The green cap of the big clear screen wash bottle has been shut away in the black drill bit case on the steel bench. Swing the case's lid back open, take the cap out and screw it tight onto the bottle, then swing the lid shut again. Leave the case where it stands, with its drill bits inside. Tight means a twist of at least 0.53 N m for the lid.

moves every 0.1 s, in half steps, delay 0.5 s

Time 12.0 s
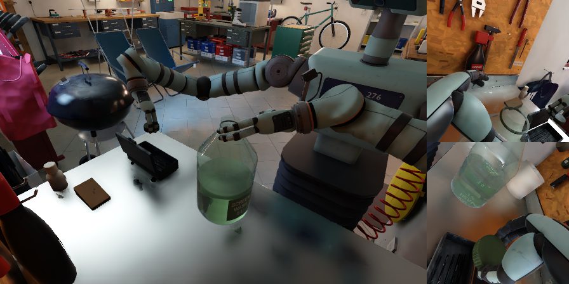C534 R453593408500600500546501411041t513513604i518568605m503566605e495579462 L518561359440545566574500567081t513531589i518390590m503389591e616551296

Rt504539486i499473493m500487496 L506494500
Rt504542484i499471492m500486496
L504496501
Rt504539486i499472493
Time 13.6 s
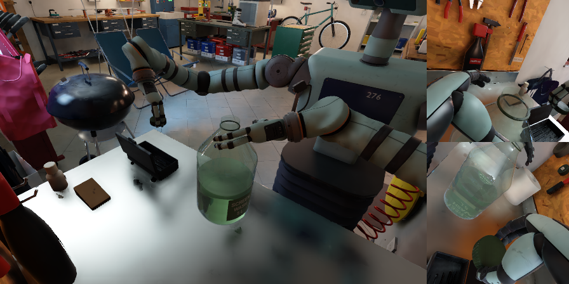C534 R464580400499600501546501411043t513512605i518568605m503567605e494573463 L515570363440545566574500567081t513527592i518394592m503392592e613559299

R562432458498496499500t503530491i499480495m500490497 Lt500502500i501503504m500507507
R566444455498490499500t503524494i499484497m500492498 Lt500493504i500509507m500511508
R569462454498482499500t502518496i499488498m500494498 Lt500492505i500513508m500512508
R571478451498474499500t502514498i499491499m500496499 Lt500493504i500508504m500500499
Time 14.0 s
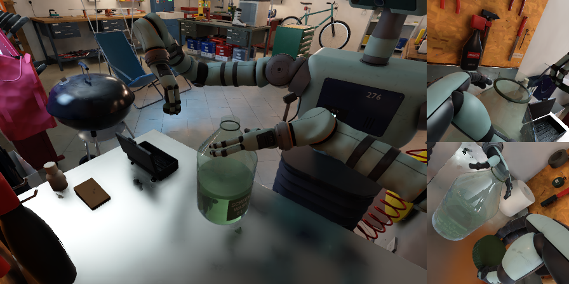C534 R477564391499600501546501411041t512513605i518567605m504566605e490562461 L513576365440545566574500567081t513517599i517402597m503396594e611564301

R573488450498468499500t501512498i499492499e487504431 Lt500495503i500507503m500499498
R571496453498468499500t501515498i499489499e490512426 Lt500495502i500501500
R566502457499470498500t502523495i499484497m501493498 Lm500501500
R558504463499474498500t503534490i499477495m501489497 Lt500482504i499512503m500507502
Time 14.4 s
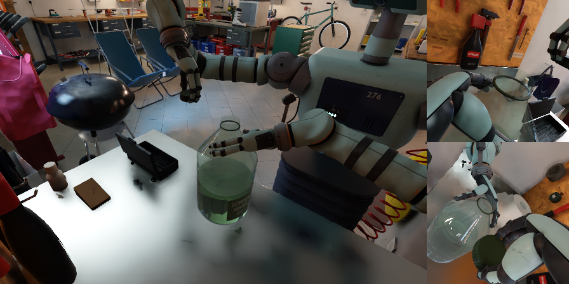C534 R491553381499600501552501415042t513512605i519567605m503566605e487555453 L513576365440545566574500567081t513517600i518406602m504401601e611564302

R547504471498480501500t504539486i499473493m501487497 Lt500466504i499523505m500513504
R533504479498486501500t504540486i499473493 Lt501455500i499531504m500517503
R521502487498492499500t504538486 Lt501457500
R513500494499496498500t503535488i499476494m500488497 L501500502i499530503
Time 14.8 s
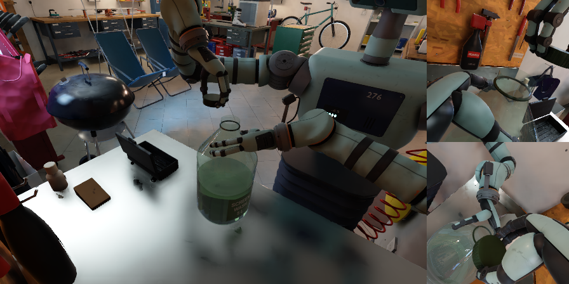C534 R506552370500600501571501429042t513512604i518568605m503566605e485555439 L513576365440545566574500567081t513512602i518409603m504400599e611564302

R506498498t503530492i499480496m500490498 Lt499459499
Rt502524494i499484497m500492498
Rt501519497i499487499m501494499
Rt501514498i499490499m501496499
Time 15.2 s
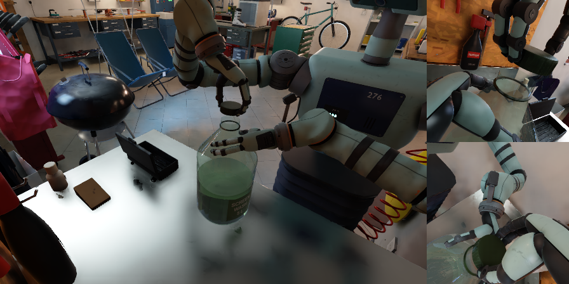C534 R513554365500600500579500438041t513513604i518567605m504566605e485557432 L513576365440545566574500567081t514507604i518411604m504403601e611564302

Rt501511498i499492499
Rt501513498i499490499 Lt497464500i498526503m500513502
Rt502520496i499486498m500494499 Lt496468500i498524503m500512502
R502498501t503531492i499479496m500490498 Lt496470501i498523503m500511502
R502500501t504541484i499472492m500486496 Lt497462499i498528503m499514502
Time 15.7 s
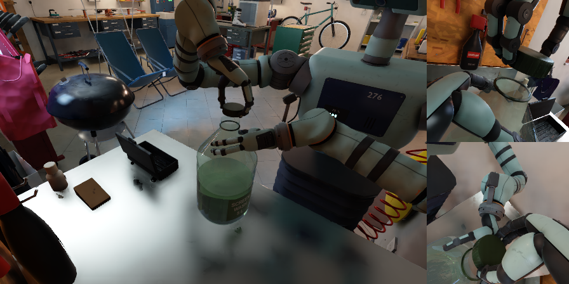C534 R514554365500600500579500439042t513512605i518568605m503566605e485557431 L513575365440545566574500567081t515507604i519412604m504404601e611564302

Rt504541484i499472492 Lt497460499i498529503
Rt504539485 Lt497459500i498531503m499518504
Rt503536488i499475494m501488497 Lt496462500i499530503m500517504
Rt502531491i499479496m501490498 Lt496464501i499528503m500516504
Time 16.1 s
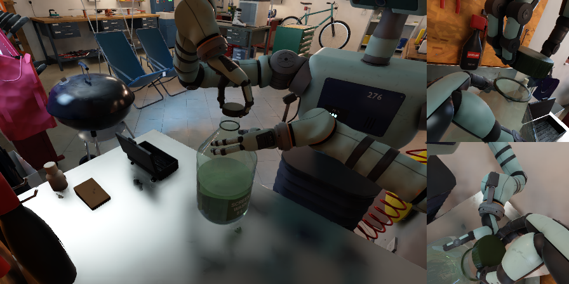C534 R514554365500600500579500439042t513512604i518568605m504566605e485557431 L513575365440545566574500567081t515507604i519412604m505404601e610564302

R502498499t501523494i499484497m501493498 Lt496465501i499526503m499514503
R500500500t501515497i499489498m500495499 Lt495467502i498524503
R500504500t501511498i499491499m500496499 Lt495468502i498523503m499513503
R498508499t501510499i499493499m500497499 Lt495470502i498522503m499512502
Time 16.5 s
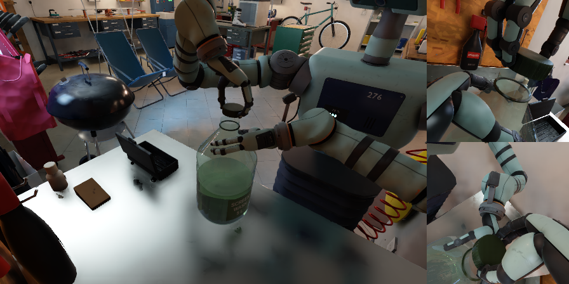C534 R514554365500600500579500439041t513513605i518568605m503566605e485557431 L513575365440545566574500567081t515507604i519413605m505405602e610564302

R498512499t501515498i499489499m501495499 Li498521503
R498514501t501524495i499484497m501493498 Lt495471502
R500514500t503535489i499476494m501489497 Lt495472502
R502514499t504541484i499472492m500486496e503520495 Li498520503m500511502
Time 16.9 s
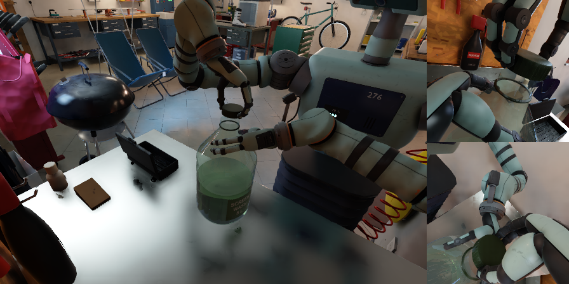C534 R513555365500600500579500439042t513512604i518568605m503566605e485558431 L513575365440545566574500567081t514508604i520414605m505405602e610564302

R502512499
R502508499t504539486i499473493m500487497 Lt495473503
R502504499501506502500t503532491i499479496m501490498
R502502499501530502500t501524494i499484497m501493498
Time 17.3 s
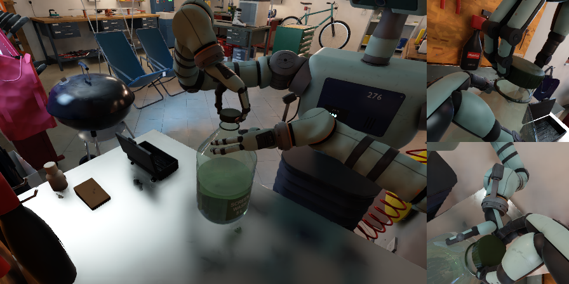C534 R512559365500600500579500439042t513513604i518567605m504566605e486560432 L513575365440545566574500567081t514508604i520414605m505405602e610564302

R502502499500556500500t501519496i499487498m501495499 Lt496467502i497524503m499513502
R502502501500580500500t500514498i500490499m500496499e501500544 Lt497460501i497528503m499515503
R502502501498598501500t500512499i500492500m500497500 Lt497458500i497530502m499516502
R502502501498604501500t501518497i499488499m500495499e500460548 Lt497460500
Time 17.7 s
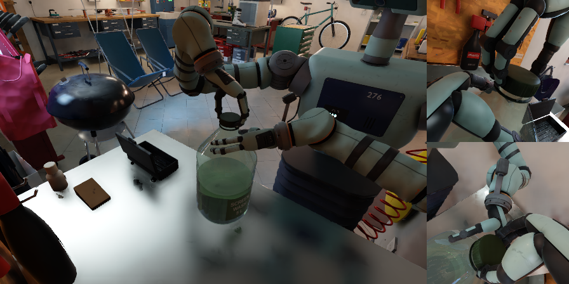C534 R512561365500600500578500437041t513513605i518567605m503566605e486563432 L513575365440545566574500567081t514508604i520414605m505405603e610564302

R505502503500604500500t503528494i499483497m500492499 Lt497461500i498529502m500515502
R504502501500604500500t505536488i499477494m500489497e501416516 Lt497463501i498527503m500514502
R504502501498606501500t506540486i499473493m500487497 Lt496465501i497526502
R504502501498606501500i499475493 Lt496467502i497524503m499512502
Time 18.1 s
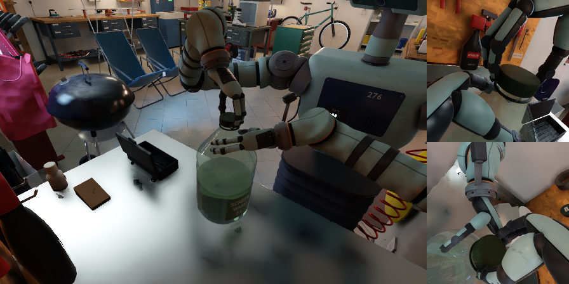C534 R512561365500600501531501405043t512511604i518567605m504566605e486560442 L513575365440545566574500567081t514507604i519414605m505405603e611564302

R504500499498602501500t508538487i499475494m501488497
R504500499498586501500t508534489i499478495m501489497
R504500499498564501500t508528493i499483497m501491498 Lt496465502i497525503
R504500499501534502500t507521496i499487498m500494499 Lt497461501i497528502m499514502
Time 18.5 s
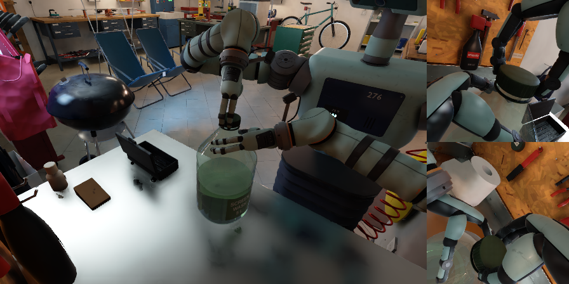C534 R513561365500600501453501412041t510513604i518567605m503566605e486542445 L513575365440545566574500567081t514507604i520414605m505405603e611564301

Rt506516497i499490498m500495499 Lt497459500i497529502
R504500499500502500500t505513498i499492499m500496499 Li497530502
Rt505512498 Lt497460500i498529502
Rt503510499i499493499m501497499 Lt497463501i498527502m500513502
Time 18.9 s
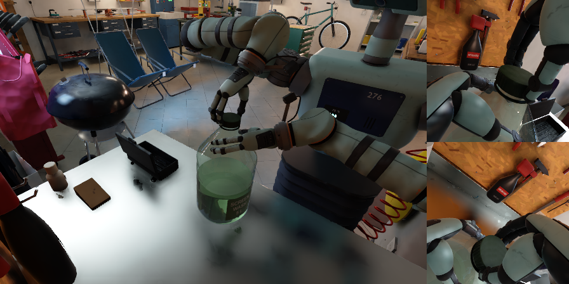C534 R513561365500600500409500458041t511513604i518567605m503566605e489525434 L513575365440545566574500567081t514508604i520414605m505405603e610564301

Rt501503500i500498500m500499500 Lt497465501i498526502
Rt499500500i501500500m500501500 Lt496466502i497525503m500512502
Rt500499500i501501500m500501500
Rt500498500i500502500m500502500 Lt496467502i497524503m499511502
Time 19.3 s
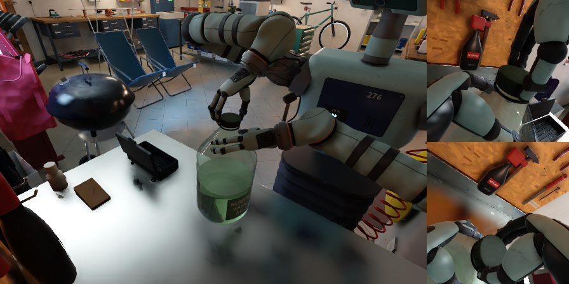C534 R513561366500600500407500462042t512512604i517568605m503567605e490524433 L513575365440545566574500567081t514507604i519414605m505405603e611564301

Rt501498500i500502500m500502500 Lt497465502i497526503m499512502
Rt501492500i500506500m500506500 Lt497458500i497530502m499514502
Rt501494500i500505500 Lt497457500i497531502
Rt501496500i500502500m501503500
Li497530502
R502498499500496500500t500498500i500501500m501502500 Lt497459500i497529502
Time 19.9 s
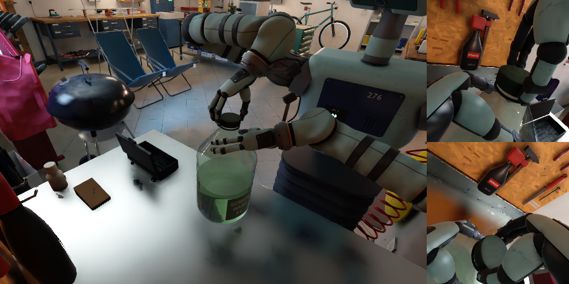C534 R513561365500600500407500462047t511510604i518570605m503569605e490524433 L513575365440545566574500567081t514508604i520414605m505406603e610564301

R502498499500476500500t500498500e489534512
R500496500500452500500m500502500
R499498502500432500500 Lt497461501i497528502m499513502
R500498500500420500500e488578550 Le500502500
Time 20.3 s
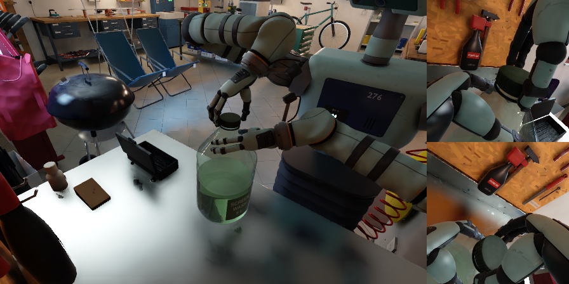C534 R513561365500600500407500462057t512504604i518575605m503574605e490524433 L513575365440545566574500567081t514507604i520415606m505406603e610564301

R500496500500416500500 Lt497463501i497527502m499512501
R499496498500414500500e495578533
R501498498500414500500
R502498499500414500500e499576490
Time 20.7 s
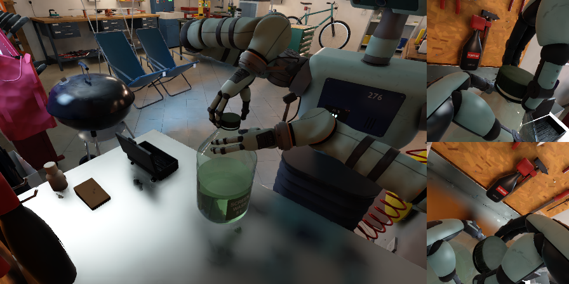C534 R513561365500600500420500439060t513503604i518576605m504576605e487534439 L513575365440545566574500567081t514507604i520415606m505406603e610564302

R502498499500412500500 Lm500511502
R501498498500416500500t500501500i500499500
R504498499501430502500t500509500i500495500m500497500e501532462
R504498499501448502500t500502500i500498500m500498500
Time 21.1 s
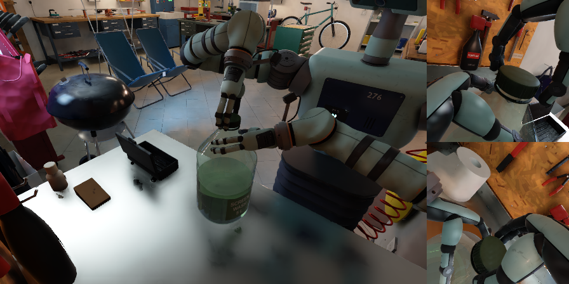C534 R513561365500600500474500404060t513503604i518576605m504576605e486550446 L513575365440545566574500567081t514507604i520415605m505406603e611564301

R502496499500472500500t500510500i500493500m500496500
Rt500498500i500501500m500499500
hold
Rt500499500i500497500m500497500
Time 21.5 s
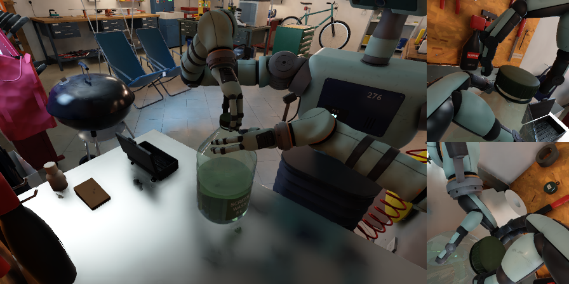C534 R513561365500600500537500407060t513503604i518575605m504576605e486562440 L513575365440545566574500567081t514507604i520414605m505406603e610564301

Rm500495500 Lt497464501
hold
Ri500495500m500495500
Ri500496500m500495500
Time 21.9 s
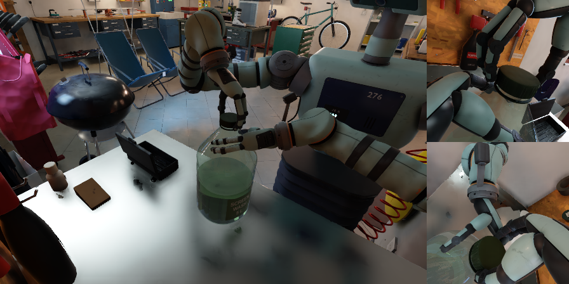C534 R513561365500600500553499415052t513507605i518571605m504573605e486563438 L513575365440545566574500567081t514507604i520414605m506406603e611564301

Rt500510500i500494500m500497500 Lt497465501i497526502m499510501
Rt502526496i500485497m500494498
R502498501t503540488i499476493m500489496
R502498501500506500500t504541487i499474492m500488496 Lt497466502
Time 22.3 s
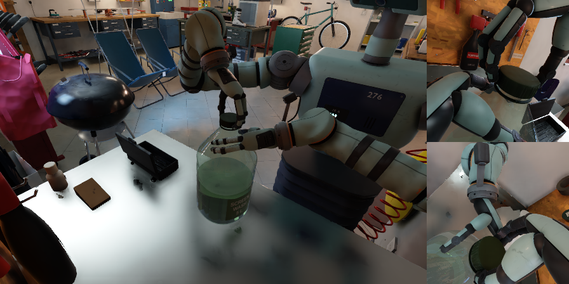C534 R513561365500600500553500415049t513507604i518568605m504568605e486563438 L513575365440545566574500567081t514507604i520414605m506406603e611564301

R504498499500526500500t505542485i499471491m500486496 Lt497467502
R504498499501548502500t505541486
R504498499501570502500t505537488i499475493m500488497e499470530 Lt497465502m499510502
R504498499500586500500t505530492i498480495m500491498 Lt497461501i497528502m499511502
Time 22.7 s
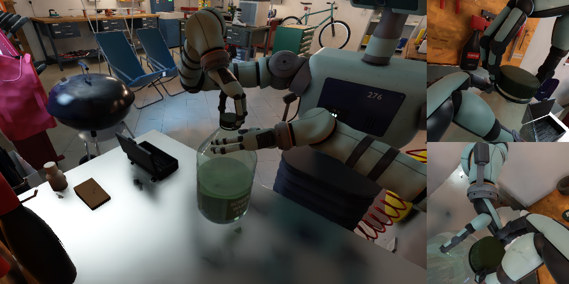C534 R513561365500600500553500415042t512510605i518565605m504565605e486563438 L513575365440545566574500567081t514507604i520414605m505406602e611564301

R504498501500590500500t506522496i498486497m500494499e500440519 Lt497460501i497529502
R504498501500590500500t506517498i498490498m500496500
R504498499498590501500t506513499i499492499m501497500 Lt497461501
R504498499498588501500t506510499i499494499m501498500
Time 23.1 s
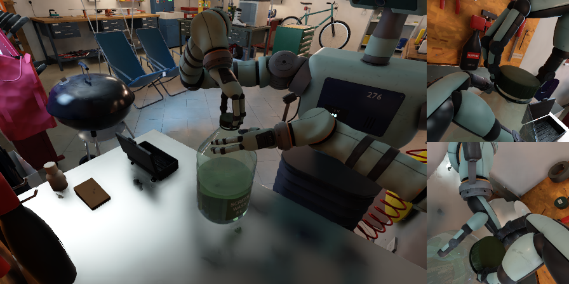C534 R513561365499600500528501404041t510511605i519564605m503564604e486558443 L513575365440545566574500567081t514508604i520415605m505406602e611564301

R504498499500574500500 Lt497463501i497528502m499511502
R504496499500556500500t504509499i500494499
R504496499500530500500t501503500i500498500m500499500
R504496499500510500500t499499500i501500500m500501500 Lt497465501m499510501
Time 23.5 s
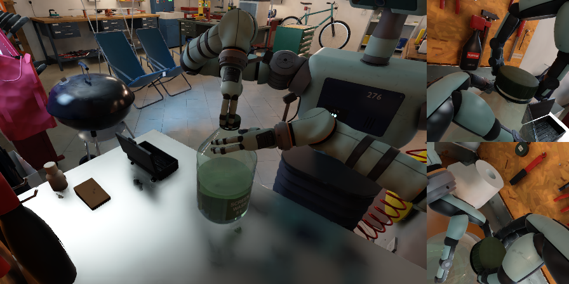C534 R513561365500600501461501408043t510509605i518565605m503564605e486542444 L513575365440545566574500567081t514507604i519414605m505406602e611564301

Rt500499500i500501500
Rt501498500i500502500m500502500
R504498499t501497500i500502500m500502500
Rt501494500i500506500m500507500
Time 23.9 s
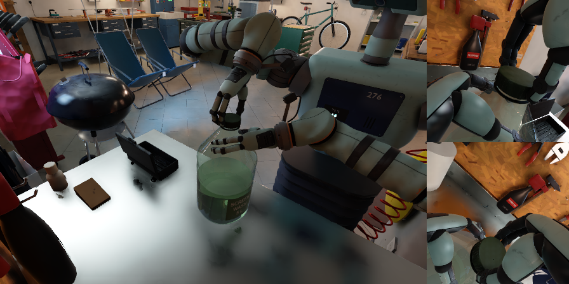C534 R512561365500600500421500438044t511509604i517565605m503565605e488531438 L513575365440545566574500567081t514507604i519414605m505406602e611564301

Rt501497500i500506500m500507500
Rt502499500
Rt502501500m500502500
R502498499500494500500t501499500i500503500m500503500e497516497 Lt496466502i498527503
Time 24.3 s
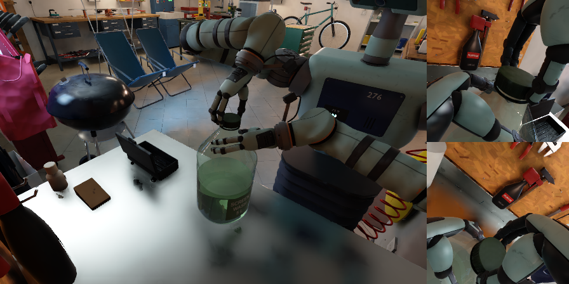C534 R513561365500600500420500440048t510507604i518567605m503567605e488531438 L513575365440545566574500567081t514507604i519414605m505406602e611564301

R502498499500474500500
R502498499500450500500
R502498501500430500500 Lt497460501i497531502m500511502
R501498502500416500500e497572537 Lt497454499i497533501m500512502
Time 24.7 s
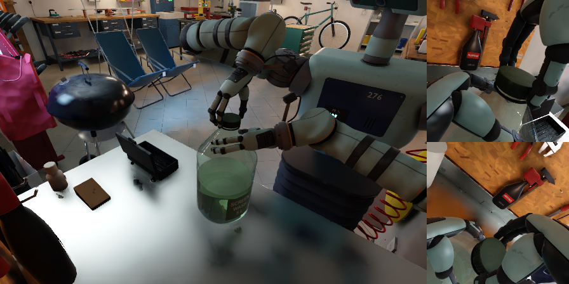C534 R513561365500600500420500440057t512503604i518573605m503573605e488531438 L513575365440545566574500567081t514507604i519414605m505406602e610564301

R501498502500410500500 Lt497453499i497534501m499513502
R500498500500408500500e498578501
R502498499500410500500
R502500499500412500500t500502500i500498500m500498500e500556465
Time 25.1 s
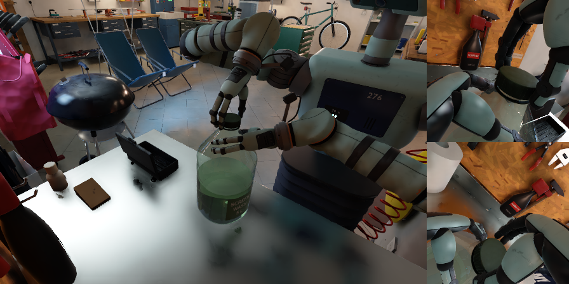C534 R513561364500600500440500420061t512503604i518576605m503576605e486540444 L513575365440545566574500567081t515508604i520415606m505406602e610564301

R502498499501426502500t501510500i500495500m500497499 Lt497455499i497533501m499512502
R502498499501446502500t500502500i500498500m500498500
R504498501501470502500t501511500i500494500m500496500
R505498503t500497500i500501500m500500501
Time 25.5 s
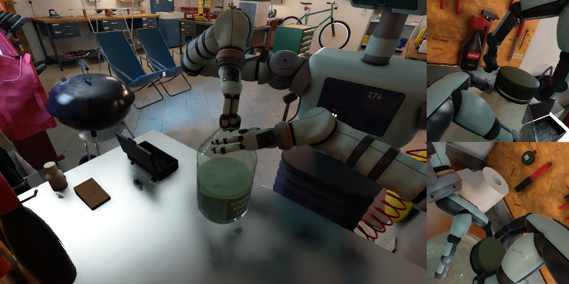C534 R513561365500600500505500400061t512503604i518576605m503576605e486556445 L513575365440545566574500567081t514507604i520415606m506407602e611564301

hold
Rt500495500m500501500 Lt497457499i497532501m499511501
Rt500498500 Lt497458499
Rt500504500i500497500m500496500 Lt497459500
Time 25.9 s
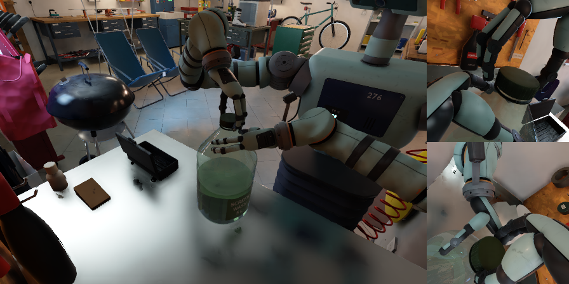C534 R513561365500600500552500414053t513507604i518573605m503574605e486561439 L513575365440545566574500567081t514507604i520415606m506407602e610564301

Rt500510500i500491500m500491500 Lt497460500i497531502
Rt500512500i500488500m500488500
Rt500503500i500488500m500489500
Rt501509499i500497499m500499499
